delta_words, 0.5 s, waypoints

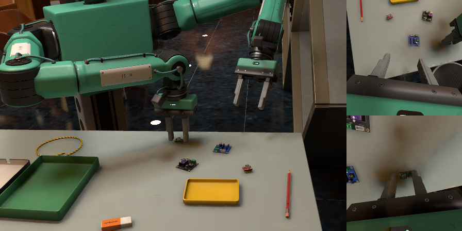R -28 492 986, -1 100 0, -95 -1 30, 33. L 173 410 994, -35 77 -53, -84 -1 55, 61. Camera 513, -3 40 92, 100 9 0

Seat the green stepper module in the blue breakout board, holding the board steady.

R down 2 tipaway 0 close 11 L right 1
